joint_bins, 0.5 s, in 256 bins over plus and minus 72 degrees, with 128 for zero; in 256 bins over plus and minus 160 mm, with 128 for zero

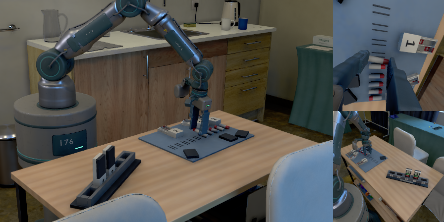R joints -49 46 92 9 49 -50, 387 455 50, -16 0 -99, -99 -5 16, 48. Torso joints 124. Base. Camera 1773 -577 697, -80 51 -32, 53 84 2

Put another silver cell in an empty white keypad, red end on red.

123 121 139 137 113 200 128 128 128 128 128
